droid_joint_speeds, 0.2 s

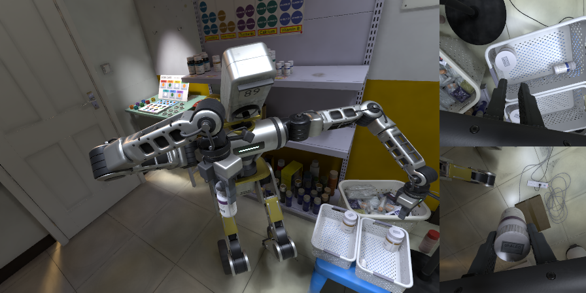R joints 128 38 -86 104 127 -108 -47, 338 -137 1074, 0 1 -100, 87 49 1, 42. L joints 84 91 -118 85 -87 56 8, 294 572 650, 0 0 -100, 27 -96 0, 18. Torso joints 275. Base. Camera 711 -170 1448, -84 9 -53, 21 97 -15

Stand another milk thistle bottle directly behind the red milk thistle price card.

[0.00, 0.00, 0.00, 0.00, 0.00, 0.00, 0.00, 0.70, -0.30, -0.25, -0.13, -0.30, 0.26, -0.40, 1.17, 0.62, 0.000, 0.000, 0.000, 0.00]
